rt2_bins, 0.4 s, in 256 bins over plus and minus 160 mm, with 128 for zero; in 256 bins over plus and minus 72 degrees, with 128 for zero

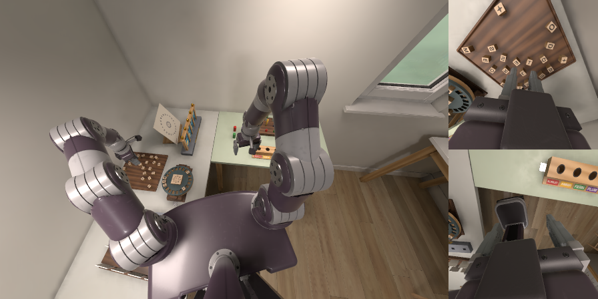R 358 -207 1009, 0 0 -100, 0 -100 0, 94. L 494 381 894, 0 -1 -100, 93 37 0, 27. Base. Camera 9 -15 1650, 50 -12 -86, -23 -97 0

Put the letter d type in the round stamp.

0 128 128 128 128 128 128 0 149 172 108 128 128 128 181 128 128 128
